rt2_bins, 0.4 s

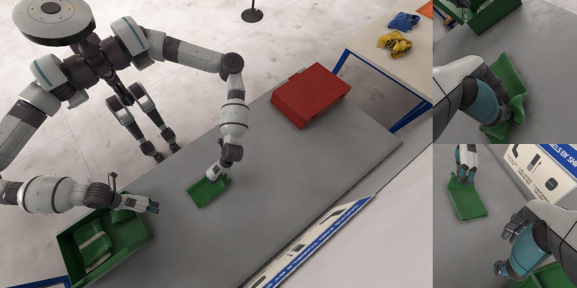R 672 -197 990, 3 3 -100, 77 64 4, 48, tips 22 24 153, 30 92 154, 6 93 154. L 720 166 874, 0 9 -100, -2 100 9, 2, tips 17 -44 153, 30 -64 154, 5 -69 154. Base. Camera 1030 35 1988, -38 20 -90, 59 80 -7

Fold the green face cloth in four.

0 128 128 128 128 128 128 151 128 128 128 128 128 128 128 128 128 129 111 144 140 128 128 255 128 128 128 128 128 128 128 128 128 128 128 128
